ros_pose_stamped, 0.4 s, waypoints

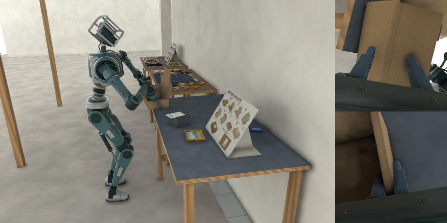R 431 -114 849, 48 6 -87, 10 -100 -1, 9. L 383 145 916, 47 -71 -53, 5 -57 82, 55. Base. Camera 172 -2210 1567, 14 93 -34, 99 -16 -2
right_pose: {position: {x: 0.4311, y: -0.1137, z: 0.8495}, orientation: {x: -0.967, y: -0.046, z: -0.251, w: 0.017}}
right_gripper: {position: 0.0088}
left_pose: {position: {x: 0.3828, y: 0.1451, z: 0.9163}, orientation: {x: 0.864, y: 0.134, z: 0.202, w: 0.442}}
left_gripper: {position: 0.0547}
base: {forward: 0.0000, left: 0.0000, turn_left: 0.000}

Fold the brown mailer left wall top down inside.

right_pose: {position: {x: 0.4301, y: -0.1122, z: 0.8476}, orientation: {x: -0.967, y: -0.052, z: -0.250, w: 0.019}}
right_gripper: {position: 0.0000}
left_pose: {position: {x: 0.4019, y: 0.1190, z: 0.9010}, orientation: {x: 0.927, y: 0.106, z: 0.201, w: 0.298}}
left_gripper: {position: 0.0550}
base: {forward: 0.0001, left: 0.0000, turn_left: 0.000}
